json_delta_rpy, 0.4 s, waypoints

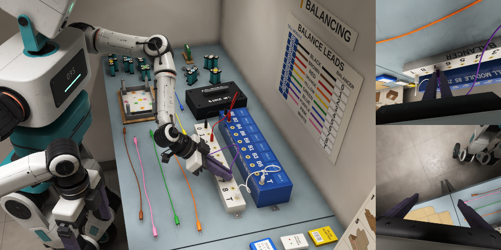R 380 -400 193, 9 0 -100, 0 100 0, 128. L 640 11 60, 72 21 -67, -28 96 0, 10. Base. Camera 730 -879 982, -19 75 -63, 97 25 0

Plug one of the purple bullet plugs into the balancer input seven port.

{"right": {"position": {"x": 0.0, "y": 0.3, "z": -0.5}}, "left": {"position": {"x": -1.0, "y": -0.2, "z": 1.0}, "grip": 0.19}}
